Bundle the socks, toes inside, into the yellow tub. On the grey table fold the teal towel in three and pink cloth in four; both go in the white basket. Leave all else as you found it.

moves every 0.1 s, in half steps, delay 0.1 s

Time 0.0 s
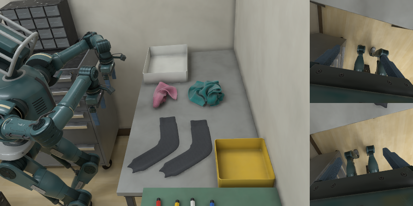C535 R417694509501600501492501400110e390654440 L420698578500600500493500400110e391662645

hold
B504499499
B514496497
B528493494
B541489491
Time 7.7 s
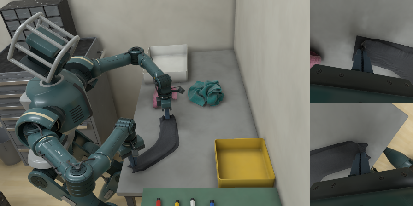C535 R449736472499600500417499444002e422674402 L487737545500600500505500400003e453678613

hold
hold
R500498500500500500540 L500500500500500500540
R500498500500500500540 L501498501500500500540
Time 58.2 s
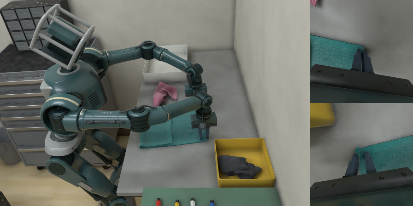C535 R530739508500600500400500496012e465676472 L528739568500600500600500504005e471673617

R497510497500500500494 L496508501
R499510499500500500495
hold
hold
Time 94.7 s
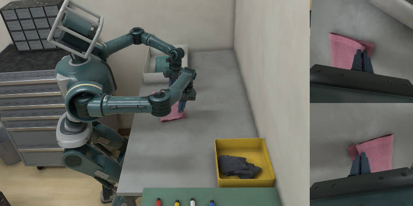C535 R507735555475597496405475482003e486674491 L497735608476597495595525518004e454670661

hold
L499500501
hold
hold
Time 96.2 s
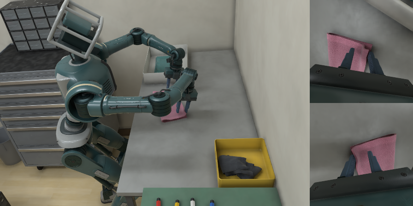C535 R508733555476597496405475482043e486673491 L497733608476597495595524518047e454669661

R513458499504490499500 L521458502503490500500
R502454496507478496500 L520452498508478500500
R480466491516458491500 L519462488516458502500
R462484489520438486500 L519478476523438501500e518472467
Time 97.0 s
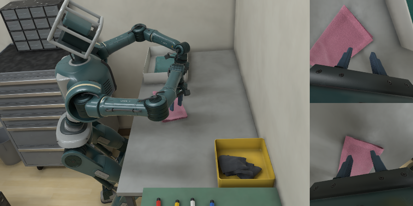C535 R497724552493600505439500421048e482668476 L505723600479598503560511579048e461660649

R442504483513426479500 L518502426524426494500
R444504484511426479500 L518502423524426491500
R449506487508432479500 L515504417521432494500
R459506489505442479500 L511508407519442493500
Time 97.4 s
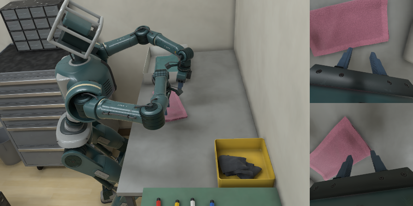C535 R486725548505599513488513402048e478670466 L509723584481598508513494599048e467659633

R476508492503456483500 L504514394514456495500
R492510497500468489500 L498518387509468495500
R501512499502478493500 L495520395507478496500
R504512502500484494500 L491522409504484496500
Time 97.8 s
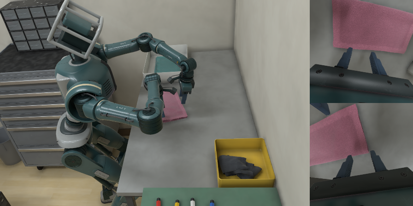C535 R483727547511598516515515402048e476671463 L509727562482598512487486598048e469662611

R506514500500492497500 L491520435501490499500
R504514502 L490518457
R504510499500500500500 L494512479
hold
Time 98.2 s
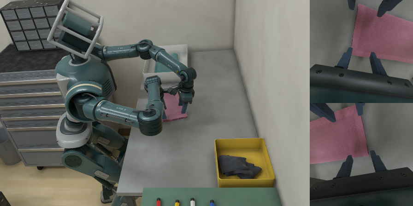C535 R484730547512598517519514403048e476672463 L507730551482598512483485597048e469665602

R500500500
hold
hold
hold
R506516500 L500514497501500499500
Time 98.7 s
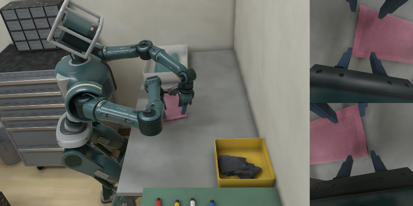C535 R484730547512598517519514403048e476672462 L507730551482598512483485597048e469665602

R508530500501500499500 L500530494
R507536499 L500536494501500499500
R504530499 L500532497
R501524501 L500524500
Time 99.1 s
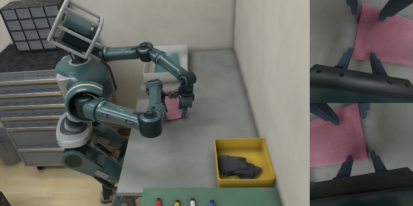C535 R485735547512598517519515403048e476676462 L507736551483598512483485597048e469669601

R500518500 L500518500
R500510500
L500504500
hold
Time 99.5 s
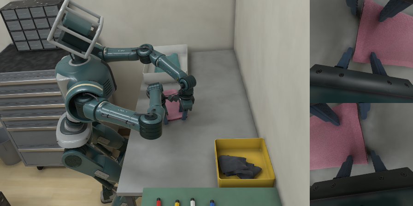C535 R485738547512598517519515403048e476677463 L507739550483598512483485597048e469670600

hold
R500504503500500500460 L500502503500500500460
R498506504500500500460 L498504504500500500460
R498506507501498501460 L500506506500500500460
R500506508501498501490 L500506506500500500490
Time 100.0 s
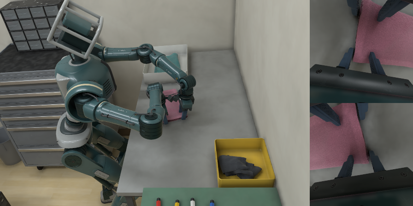C535 R485739547512598517519514403034e476677463 L507739551483598512483485597034e469670601

R500508506500500500490 L500506506500500500490
R500508503500502500490 L498508504500502500490
R500510503500500500490 L498508507500500500490
R500510506500500500490 L498508504500500500491
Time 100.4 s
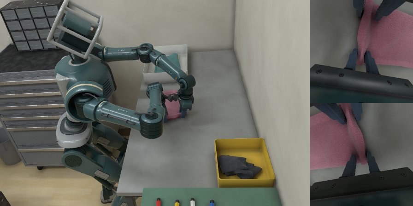C535 R485739549512598517519515403029e477677464 L507739552483598513483484597016e469670603

R498510507501500501490 L500510506499500501492
R500510506500500500490 L498510507499502501491
R498510504500500500491e503496503 L500510503499500501494
R500510500499500501493 L500510503500500500494
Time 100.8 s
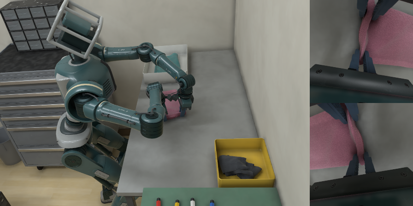C535 R485739550513598518519516403014e477677465 L507739553484598512483485597011e469669604

R500510500499500501493 L500512503500500500495
R500510497499500501494 L500510503501500501495
R500510497499500501494 L501512501501500501495
R500510497499500501494
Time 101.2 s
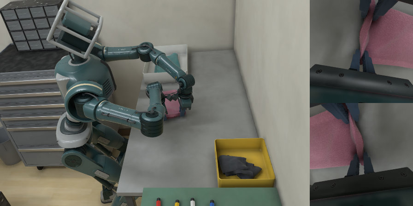C535 R485739550512597519519516403012e477676465 L506739553483598513483485597009e469669603

hold
hold
R500494503496500501500 L500494508497500500500
R500476511494500500500 L498474516
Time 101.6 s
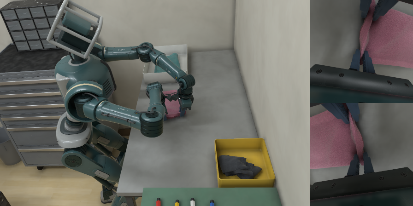C535 R485738550512598518519516403012e478676465 L506738553484598512483485597008e469669604

R496454528493500498500 L496452531494500500500
R492438544490500498500 L492438544490500498500
R490440562487502498500 L488438563487500498500
R488450577484502498500 L486450579484500498500
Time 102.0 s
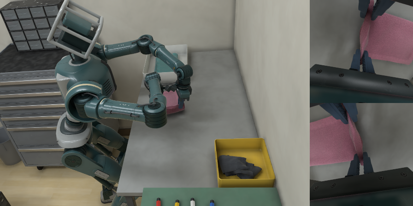C535 R483727559513598511519509402011e483670477 L505727562485599506483491598008e469661619

R485464586483502497500 L485464589483498497500
R485476589483500497500 L482474591483498497500
R483490590482500495500 L480486593482498498500
R485500592482502495500 L482498594482498498500
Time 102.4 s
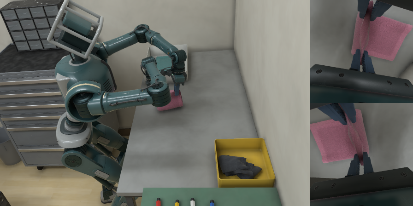C535 R480722577515599498518496402011e486664504 L501722581487599494481504598008e463657644

R482514591482502495500 L482512594480498497500e446510603
R483526587485500495500 L483526590483500497500
R485540575486500497500 L485540577486500497500
R490550559489500497500 L487552562489498497500
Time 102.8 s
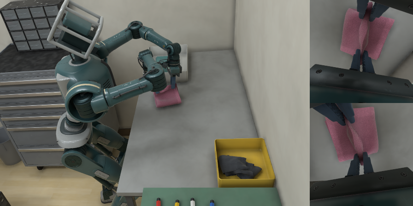C535 R476727595518597486517483403011e481666529 L498726599489598481481516597008e451661663

R493550537493500498500 L492550541493498498500
R495542521 L495540524494500500500
R498524507 L498524510
L500510503500500500500
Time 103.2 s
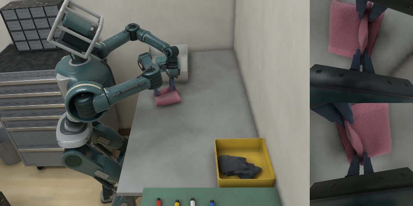C535 R475735600519597483517480404011e477670536 L496735605490597477481521596008e447666668

R500502500
hold
hold
R500500503499500499529 L498500504500500500540
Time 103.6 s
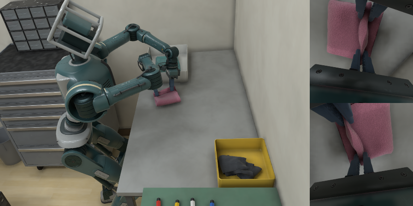C535 R475735600519597483517480404011e477670536 L496735605490597478481520596008e448666668

R500498508 L498498507500500500540
R498496510 L498498510500500500540
R497494511 L500494511500500500538
R494484511 L500484514
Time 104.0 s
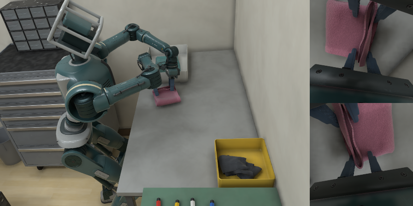C535 R475734602519597482517479404040e476670538 L496734607490597478481520596037e446666669

R488470511 L502472517
R482450495 L508458514
R478436474 L515452505
R486438436 L517458492
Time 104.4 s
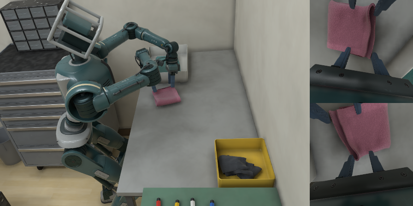C535 R471725601519597482517479404040e477665537 L498726610490597478481520596057e445663670

R493448405 L516474479
R498454387e531456396 L516484474
R499456383500500503500e520444390 L514486471503500500500
R508462380503502506500e515456373 L505492465511500497500
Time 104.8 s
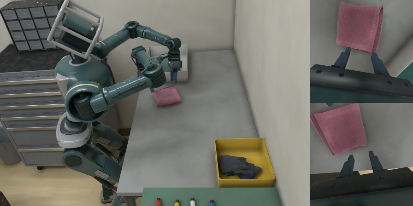C535 R470715580519597483517480404040e483655517 L501722605490597478481519596057e449661666

R518470379505502509500e510482359 L498498458523500498500
R526474379508500512500e500500351 L492504450531500498500
R529476379510500513500e486510345 L490504449535500497500
R532478379510500513500e470514346 L486506450535502497500
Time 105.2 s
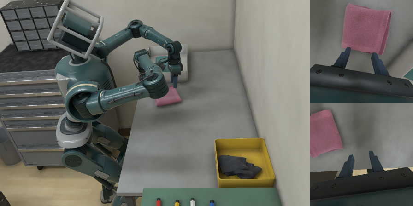C535 R475708555513599489518487402040e483654487 L500722595492600498481500598057e457656654

R533478378510500513500e455518350 L486504450535502497500
R533478381510500513500e442520360 L484506451535500497500
R534482385510500513500e434522378 L483508456533500497500
R537490396507500510500 L474514467520500498500
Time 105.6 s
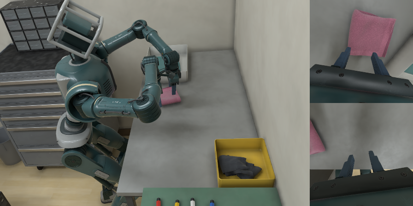C535 R483704530504600497519496402040e471658457 L497723586494597524481476595057e464651637

R538496412505502506500 L469518482508500500500
R533500436503502503500 L472518494
R525502454500500503500 L479514495
R513502476
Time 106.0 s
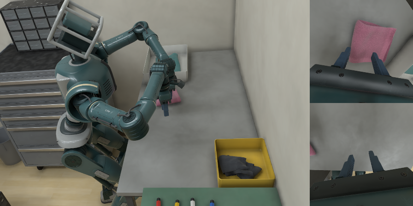C535 R490704515500600500518500402040e463662446 L491727583495596527481472594057e465652634

R504500493500500500500 L497502500
hold
hold
hold
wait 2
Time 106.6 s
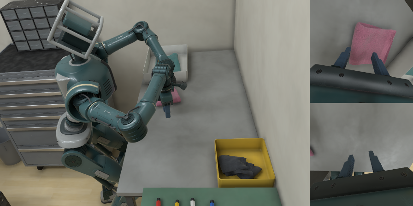C535 R490704515500600500518500402040e462662445 L491727583494596527481472594057e465652634

R501500501
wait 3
L500518497
L499538496
L499546496e507518490
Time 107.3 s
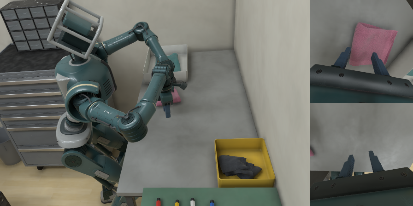C535 R490704515500600500518500402040e462662446 L491730582494596527481472594057e465654634

L499542499
L500532500
L500522500
L501512499
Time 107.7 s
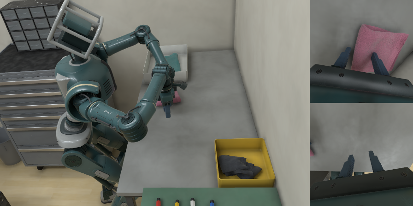C535 R490704515500600500518500402040e462662446 L490737582494596527481472594057e466657633

hold
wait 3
L499504501
L500506503
L500508503
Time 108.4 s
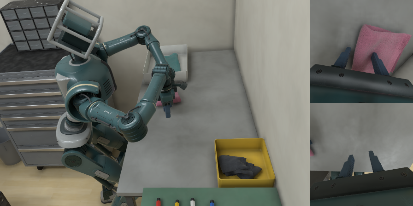C535 R490704515500600500518500402040e462662446 L491738582495596527481473594057e466657633

hold
hold
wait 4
L498508504503500500460
L498510507503500500460
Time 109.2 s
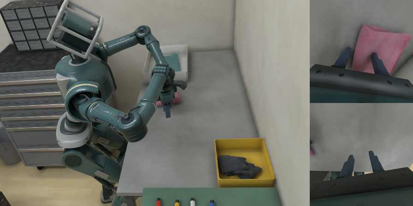C535 R490704515500600500518500402040e462662446 L491738582495596526481473595056e466657633

L498512510501500501460
L497510511501500501460
L498510510501500501490
R500500500 L500510506500500500490
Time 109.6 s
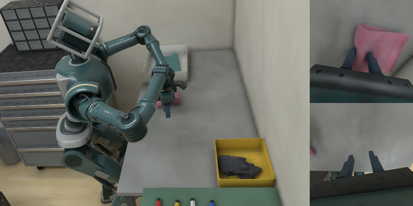C535 R490704515500600500518500402040e462662446 L490739583495596527481473594024e466658634

L498512507500500500490
L497510508500500500490
L498512504499500501490
L498512504499500501491
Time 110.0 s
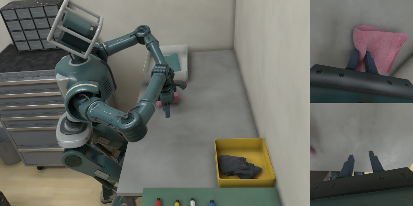C535 R490704515500600500518500402040e462662446 L490739584495596527481472594017e466657634

L498512504499500501492
L498512504500500500492
L498514504500498500493
L500514503500500500494
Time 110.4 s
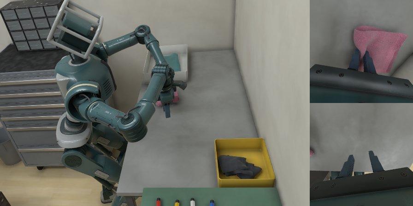C535 R490704514500600500518500402040e462662446 L490739585495596527481472594013e466657634

L500514503499500501494
L500514503499500501494
hold
hold
L500496508
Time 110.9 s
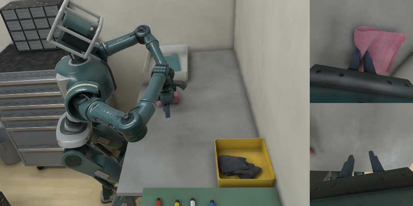C535 R490704514500600500518500402040e462662446 L490739585495596527481472594012e466657634

L500476517
L501450527500500500495
L499426534500500500495
L499410548500504500495
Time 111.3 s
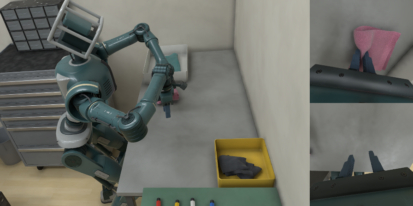C535 R490704515500600500518500402040e462662446 L490731588495596527482472594010e463652640

L500406564500508500500
L501406574500510500500
L501406576500510500500
L499406578501510501500
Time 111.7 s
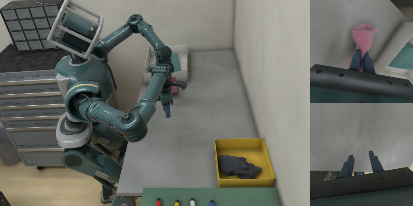C535 R490704515500600500518500402040e462662446 L490712602497596527487473595010e453643653

L501408579501512501500e445464549
L501410579503512500500
L500418582503512500500
L500442593501514501500
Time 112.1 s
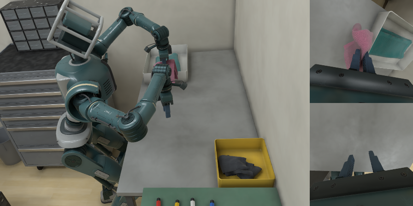C535 R490704515500600500518500402040e462662446 L490692618499596528494472596010e442637663

L500470608501514501500
L499490616503514500500
L499500619503514500500
L502510619501510499500e445526547
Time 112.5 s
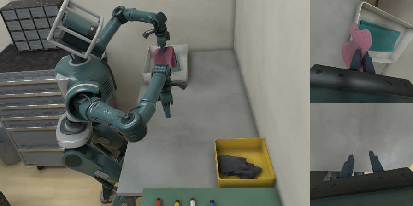C535 R490704515500600500518500402040e462662446 L490686641501596528504472596010e430641675

L505518622501506499500
L508522619
L508524619501502501500
L509524618
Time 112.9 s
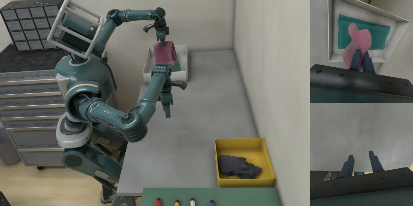C535 R490704515500600500518500402040e462662446 L491690666502596528507471596010e421648682

L509524618
L508524616e481516512
L508524616
L508520605
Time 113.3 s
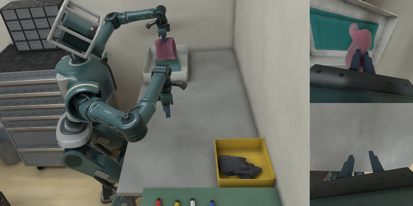C535 R490703515500600500518500402040e462662446 L493695690502596528507472596010e417652685

L507520589
L505512567
R500500500 L504508545
L504504524
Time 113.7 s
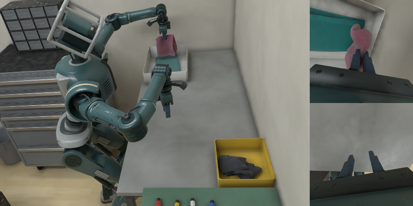C535 R490704515500600500518500402040e462662446 L494698708502596528507471596010e418654685

hold
hold
hold
hold
